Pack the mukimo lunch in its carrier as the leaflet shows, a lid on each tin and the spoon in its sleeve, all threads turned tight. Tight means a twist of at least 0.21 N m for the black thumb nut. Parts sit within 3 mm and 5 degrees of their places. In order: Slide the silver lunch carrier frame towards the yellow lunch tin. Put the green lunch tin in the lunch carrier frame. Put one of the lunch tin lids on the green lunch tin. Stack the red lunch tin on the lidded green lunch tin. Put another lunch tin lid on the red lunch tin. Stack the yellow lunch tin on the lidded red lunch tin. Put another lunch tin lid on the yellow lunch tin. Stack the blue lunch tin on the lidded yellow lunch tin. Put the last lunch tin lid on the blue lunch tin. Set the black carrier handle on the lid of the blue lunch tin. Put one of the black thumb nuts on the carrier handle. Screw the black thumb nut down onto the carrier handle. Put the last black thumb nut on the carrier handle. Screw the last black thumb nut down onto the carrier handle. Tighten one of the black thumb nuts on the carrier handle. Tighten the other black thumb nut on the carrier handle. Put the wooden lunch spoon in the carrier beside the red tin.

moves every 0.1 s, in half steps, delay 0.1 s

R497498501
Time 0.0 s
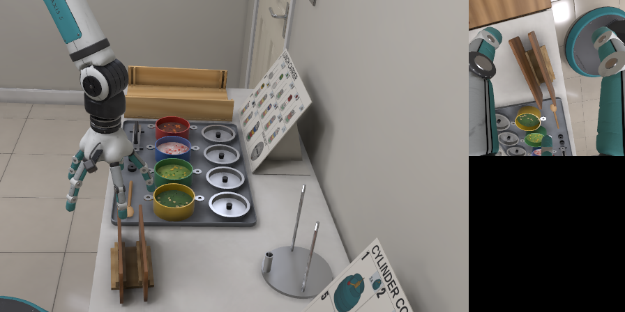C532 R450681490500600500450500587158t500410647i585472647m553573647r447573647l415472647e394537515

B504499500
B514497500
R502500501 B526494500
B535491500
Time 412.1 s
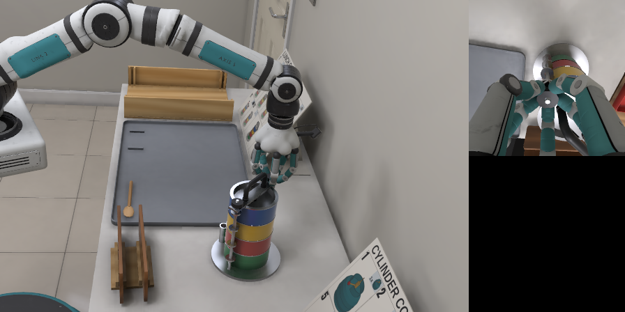C532 R541697537500600500436500424021t500482646i517493646m514514647r492515646l484495646e443607540

Ri464514470m472471469r519467469
Rm471472469l535510472
Rm470472469l535509472
hold
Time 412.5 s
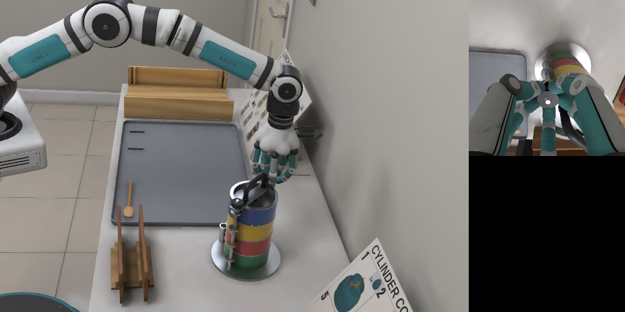C532 R541697537500600500431500428020t500483645i517493646m515513646r492516646l484496646e443607540

Ri464515470m470473468r518466469
hold
hold
hold
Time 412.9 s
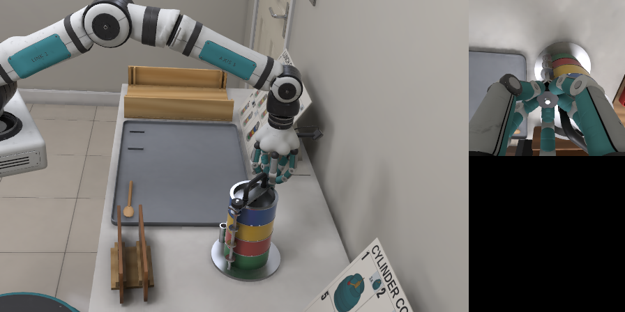C532 R542697537500600500431500428020t500483645i517494646m513513646r491515646l484494646e443607540

hold
hold
Rt501525482m470473469r518466469
hold
hold
hold
Rt501525482i465514471l535512472
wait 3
R497496501500504500500t501523484i468512475m474472471r519470473l532511475
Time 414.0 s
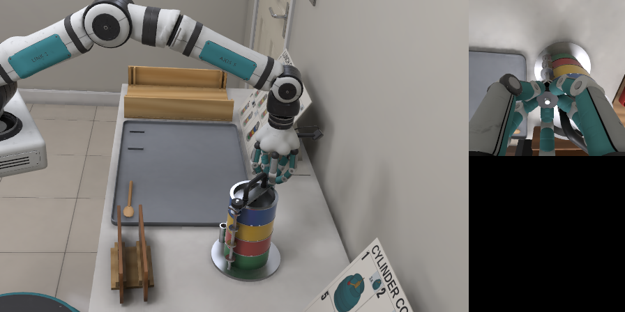C532 R542697537500600500431500428020t500483645i517495646m513514646r490515646l484494646e443607540

Rt500511494i484506491m487487490r509484490l516506491
Rt500499500i499500500m499500500r500499500l501500500
Ri501500500m500501500r499500500l500499500
Rl500499499
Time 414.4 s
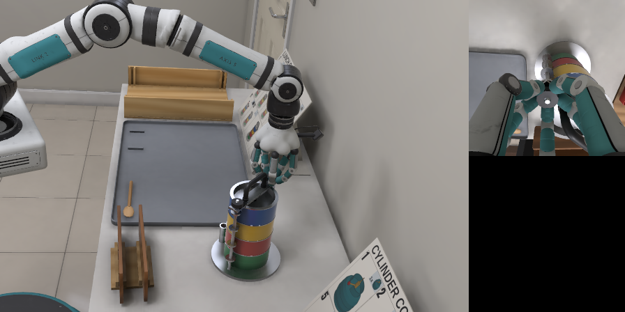C532 R542697537500600500430500428023t500481646i519494647m514515647r490516647l482494647e443607540

Rt500500499i500501499m499500499r500500499l500500499
Rt500499499i501500499m500501499r499500499l499500499
R497498498500496500500t500495499i505499499m502505499r496504499l495498499
R497498498500484500500t500493500i506498499m502506499r495505499l493498499
R497496501501470498500t500495501i504499500m501505500r496504500l495499500
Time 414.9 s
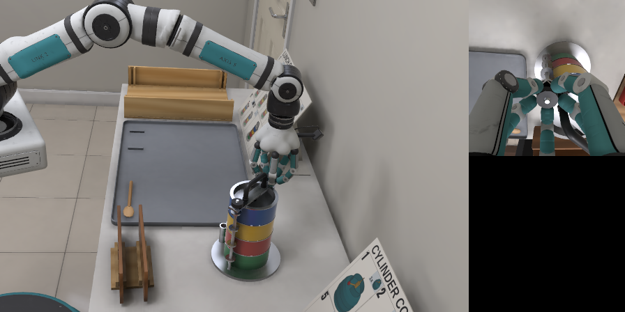C532 R542697537500600500432500427030t500477645i522493646m515518646r487518646l479493646e443607540

R497498501501464498500i502499501m500502500l497500501
R497498501500468500500t500500501
R498498499500480500500
hold
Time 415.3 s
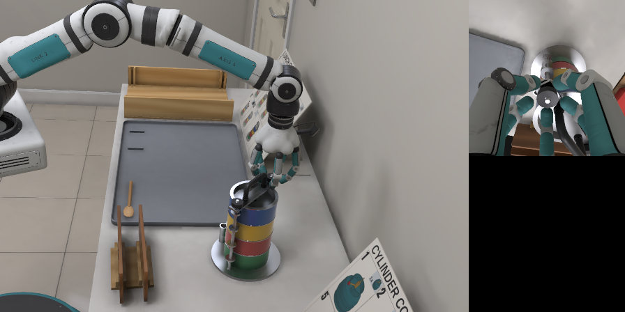C532 R541697537500600500451500413037t500474646i525492646m516521646r484521646l475492646e443607540

hold
hold
R497498501500498500500t500503500i497501500m498498500r502498500l503501500
R498498499t500504500i496501500m498497500r503497500l505501500
Rt500505500i495501500m498497500r503496500
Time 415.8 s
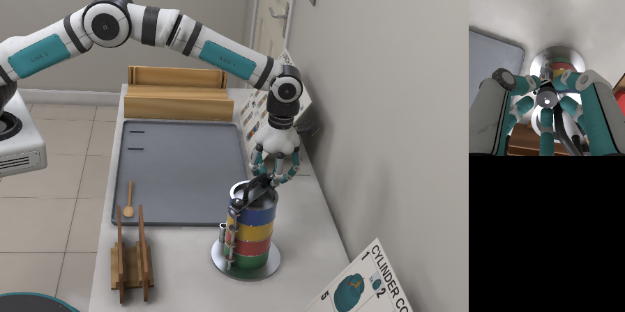C532 R542697537500600500453500412036t500475646i524492647m515521646r485521646l475492647e443607540

R497498498498502499500t500505500i495501500m498497500r503496500l505501500
Rt500504500i495502500m497497500r502496500l505502500
R497496501t500501500i495502500m497497500r503496500l505502500
R497498501500514500500t500499500i500500499m497496500r503496500l500500499
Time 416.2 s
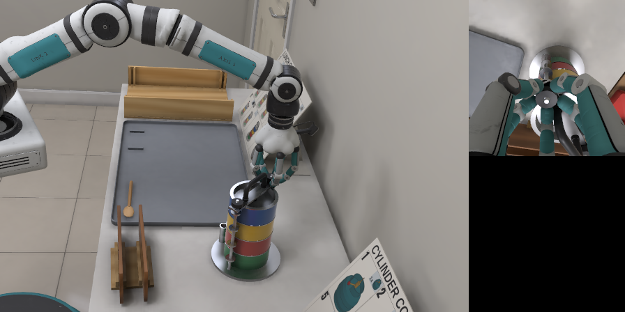C532 R542697537500600500452500412026t500480647i520493647m513518646r488517647l480493647e443607540

R497498501500530500500i500500499r500500499
R497498501500536500500t500507497i489504495m496494496r505492495l511503495
R497498501500534500500t500518490i475509485m486482486r514480485l526508485
R497498501500522500500t500522487i470510480m482478480r517476481l531509480
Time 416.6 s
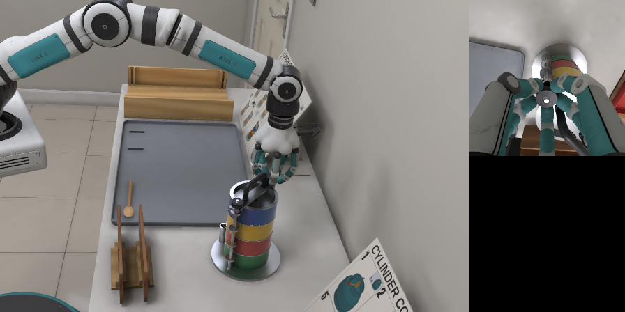C532 R541697537500600500438500422023t500480647i519494647m512515647r489516646l480494647e443607540

Rt500522486i470510478m480478479r516475479l532508478
R498496499t500523485i467511475m477476476r517472476l534508475
Rt500525483i464512471m475474473r518469473l536510472
Rt500527482i463513469m474473471r519468471l537511470
Rt500526482
Rm474474471
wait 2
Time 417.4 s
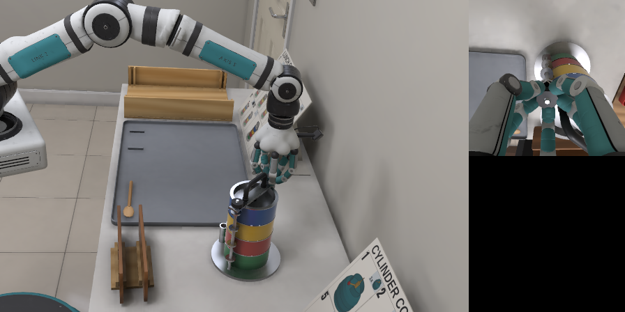C532 R542697537500600500431500428020t500482645i517495646m513513646r492515646l483495646e443607540

hold
Rm473474471l537511469
hold
hold
hold
Rm472475471
hold
hold
hold
hold
hold
Rt501526483i463513469m471476471r518468471
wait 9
Rt501525483m470476471r519467471l538511468
hold
hold
hold
hold
R497496498500504500500t501515492i478508486m482484486r511480486l524507485
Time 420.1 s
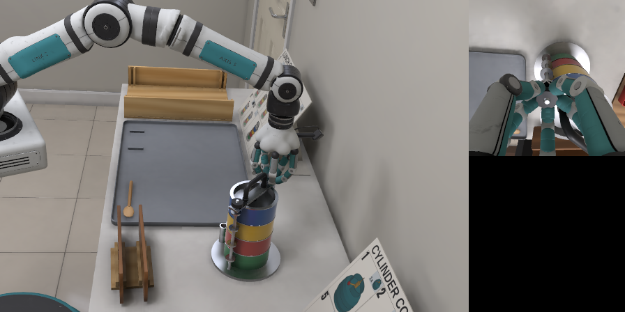C532 R542697537500600500431500428020t500482646i517495646m512514646r491515646l483495646e443607540

Rt500501499i498501499m498498499r501498499l503501499
Rt500499500i501500500m500501500r499500500l499500500
R498498499501500498500
Rt500500499i500501499m499501499r500500499
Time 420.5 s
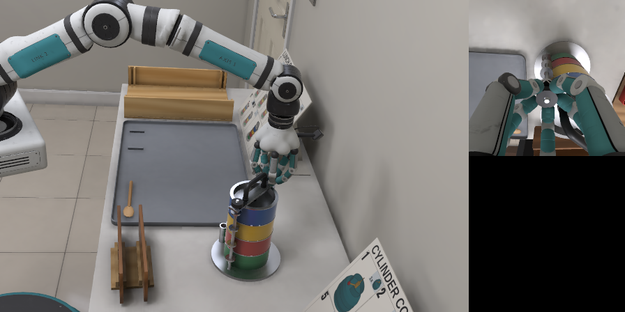C532 R542697537500600500430500429024t500480646i519494647m514514646r490517646l480495647e443607540

R497498501500502500500t500500499m500501499r500500499l500500499
Rt500497499i504499499m502504499r498503499l497498499
R497498501500496500500t500494500i506498500m502506500r495505500l495497499
R497498501500482500500i506498500
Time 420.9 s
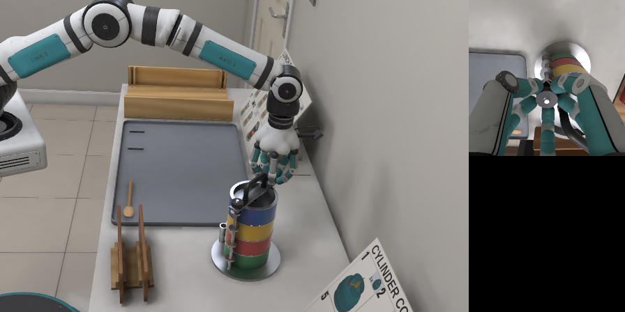C532 R542697537500600500430500429028t500478645i521494646m515517645r489518645l479494646e443607540

R498498499500470500500t500497501i503499501m500503501r497502501
R498498499500466500500l499500501
R497498501500468500500
R497496501500480500500
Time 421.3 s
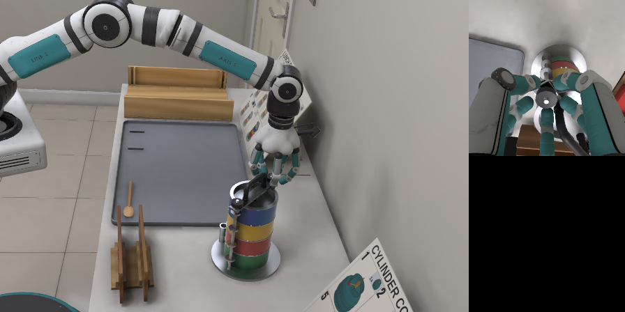C532 R542697537500600500446500416037t500473646i525492647m515521646r485521646l475492646e443607540

R497496501500492500500
hold
hold
Rt500503500i496501500m498498500r501497500l504501500
Rt500505500i495501500m497497500r502496500l505501500
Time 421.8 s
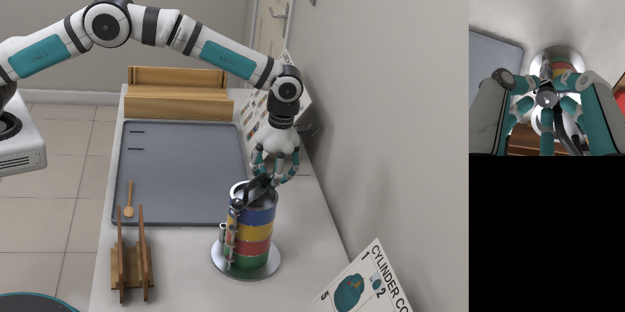C532 R542697537500600500452500412036t500474647i525492647m515521646r485521646l475492647e443607540

Rt500505500i494501500m497496500r503496500l505502500
Rt500505500i494502500m497496500r503496500l505502500
Rt500505500i494502500m498496500r503496500l505502500
Rt500505500i499500499m497496500r503496500l501500499
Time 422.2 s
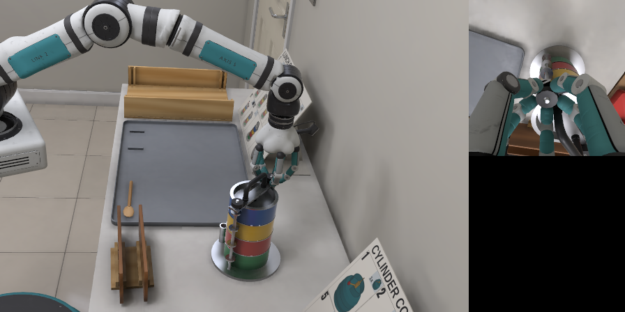C532 R542697537500600500452500412026t500479647i520493647m512517647r488517647l480494647e443607540

Rt500501499i496501498m499499499r501498499l503501498
Rt500511494i481506489m490487491r510486490l518505490
Rt500521486i468511478m482476479r518475479l531510479
Rt500528480i461513467m478469470r523469469l538512469
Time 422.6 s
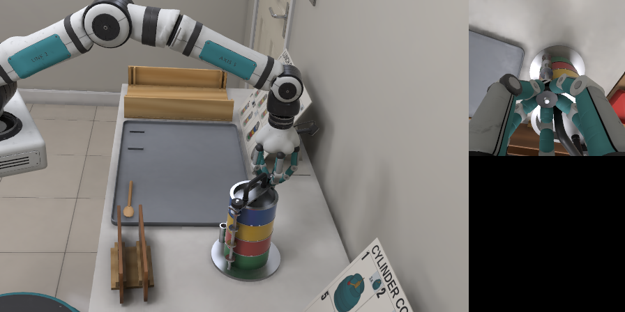C532 R542697537500600500452500412021t500482646i518494647m511515646r489515646l482495646e443607540

Rr523470470l537510470
R497496498500498500500t500526482i462510469m478471472
R497496498500506500500r523471471
R497496501500522500500
R497496501500534500500
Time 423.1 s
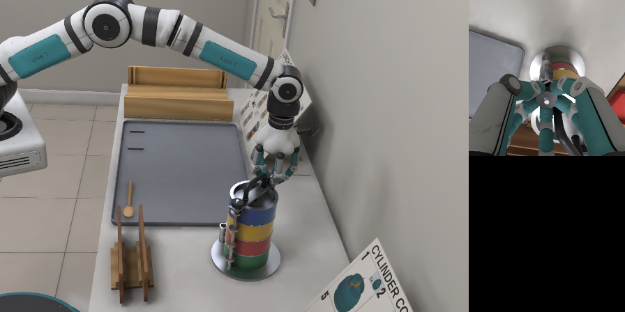C532 R542697537500600500451500413019t500483646i518496646m511514645r489514646l483496646e443607540

R497496501500538500500l537507471
R498496499500530500500
R498496499499516497500m474474472r518469472l537503472
Ri463514469m472475472l537501472
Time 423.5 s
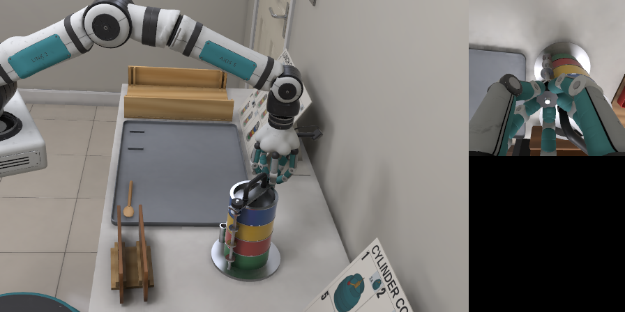C532 R541697537500600500432500427020t500483646i517493647m514512645r493516645l483499646e443607540

R498496499500502500500l538500472
Ri463515468m471476471r516468472l538499472
hold
Ri463515468m471476471l538498471
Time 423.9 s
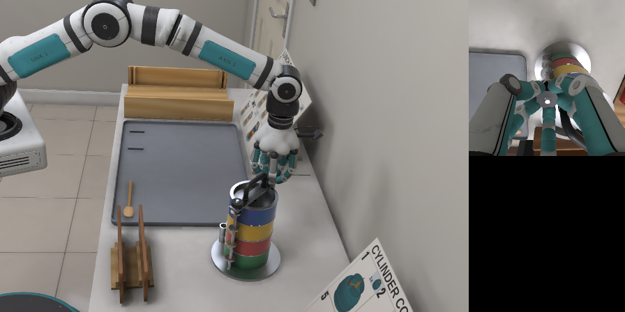C532 R541697537500600500430500429019t500482646i517493647m514512645r493516645l483499646e443607540

R498496499
hold
hold
hold
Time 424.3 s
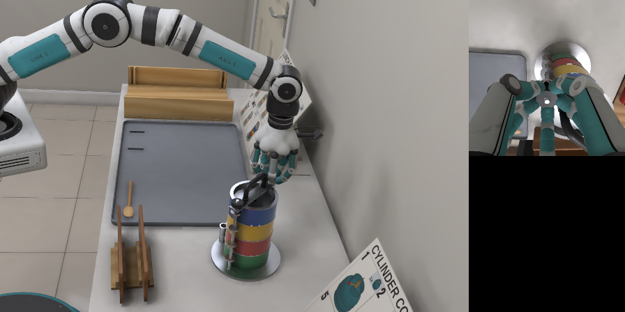C532 R541697537500600500430500428019t500482646i517494647m512513645r491514646l483496646e443607540

hold
Rt501526481m472476471l539499470
hold
hold
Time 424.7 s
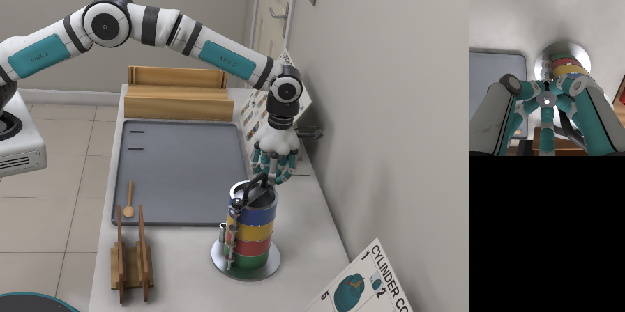C532 R541697537500600500430500428019t500482646i517495647m511513645r490514646l483496646e443607540

hold
Rt500517490i475508483m484483485r514481485l526502484
R497496501500504500500t500503499i495501498m497497498r503497498l505501498
R497496501500502500500t500499500i500499500m501500500r501501500l500501500
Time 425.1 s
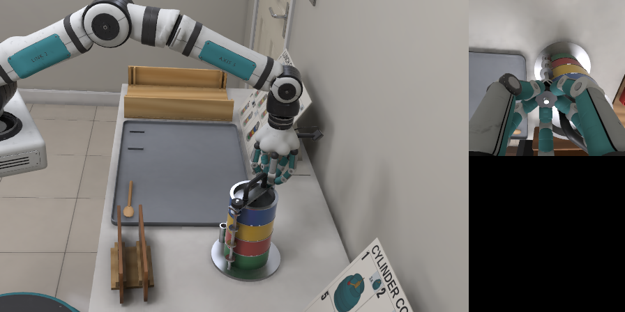C532 R542697537500600500430500428019t500482646i518496646m510514645r489513646l482494646e443607540

Ri500499500r500500499
Rt500500499i500499499m500500499r500500499l500499499
R497498501500502500500t500500499i500499499m500500499
Rt500497499i503499499m501503499r498502499l497498499
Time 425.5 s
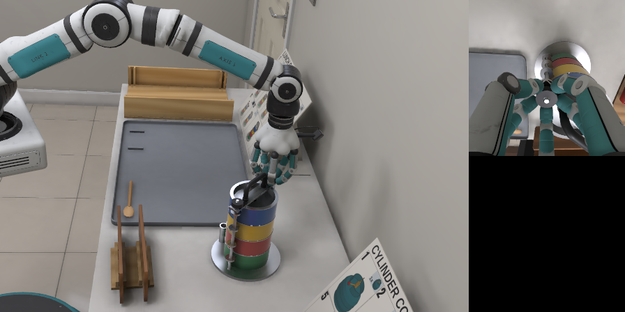C532 R542697537500600500430500429024t500480646i520495647m512515646r488516646l480495647e443607540

R497498501500496500500t500496500i504498500m502504500r498503500l496498500
R497498501500482500500l497498500
R498498499500468500500i503499500l498499500
R498498499500462500500i501499500m501501501r499502501
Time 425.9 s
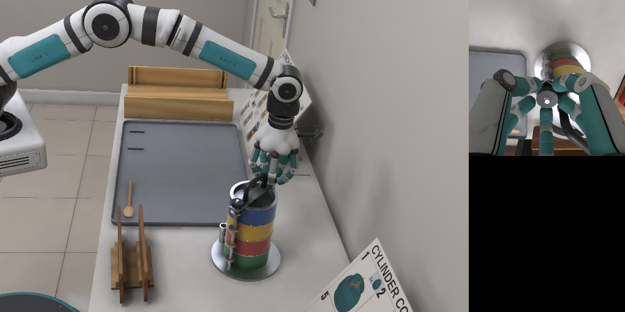C532 R542697537500600500433500425031t500476646i523493647m514519645r486518646l477493646e443607540

R498498499500466500500t500499501
R496498500500478500500m500501501
Rr500501500
hold
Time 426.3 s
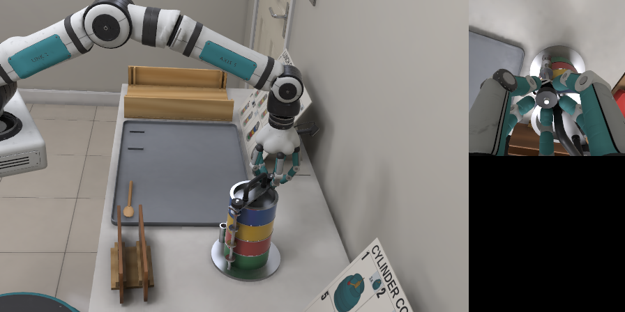C532 R542697537500600500452500412034t500475647i524492647m515520646r485519646l476492646e443607540

hold
Rt500504500i497501500m498497500r502497500l502501500
Rt500505500i495501500m497496500l504501500
Rt500505500m497496500r503496500
Rt500505500i495502500m497495500r503496500l504501500
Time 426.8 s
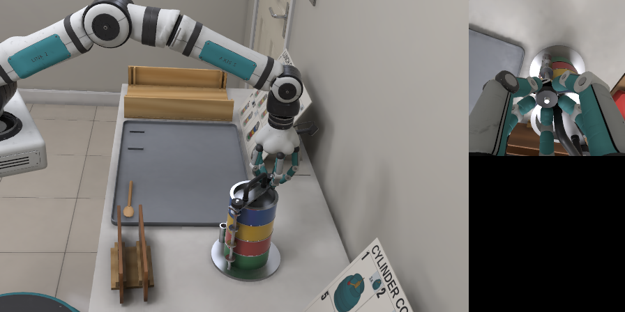C532 R541697537500600500453500412029t500478647i522493647m513519647r487518646l478493646e443607540

Rt500500499i495502500m497495500l504501501
Ri499500500m500499500r500500499
Rt500500499i500500499r500500499l505502500
Rt500513495i484506491m490486491r510487492l514505492
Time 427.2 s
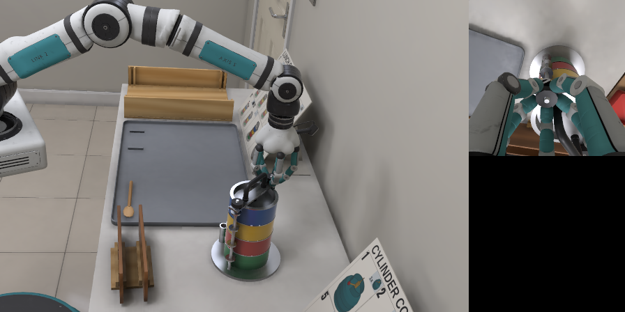C532 R541697537500600500453500412025t500478647i519493648m511516648r488516647l481494647e443607540

Rt500522488i471510480m482475480r517476482l526509481
Rt500522488i470510480m481475479r517476482l527509480
hold
R497496501i473510481m483475480
R497496501500508500500t500521487i471511479m483474478r517475480l528508478
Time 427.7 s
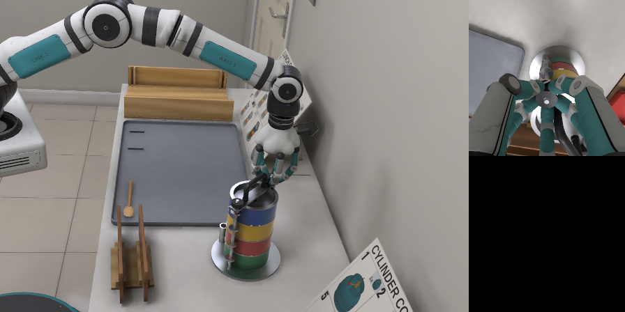C532 R542697537500600500453500412021t500481646i517494646m510515647r490515646l483495646e443607540

R497496501498522499500t500520488i473511481m484475480r516476482l527508480
R497496501498534499500r515476482
R497496501501538498500t500522486i470513477m480473476r516473478l530507477
R498496499501530498500t500525484i467516473m477472472r517470475l533506474
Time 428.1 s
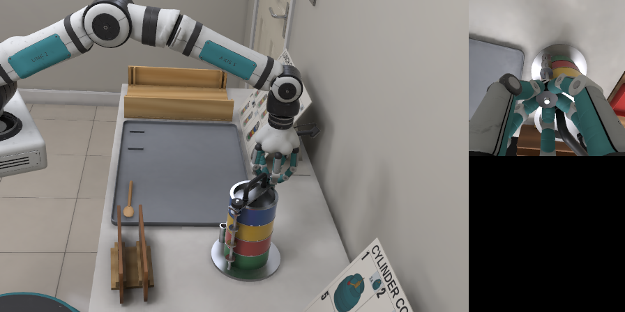C532 R541697537500600499441499420020t500482646i517492646m512513647r491516646l483496646e443607540

R498496499500516500500t500527482i465518469m474470468r518467471l536505470
Ri465520469
Ri466520469m473471469l537503471
Ri466521469l537502471
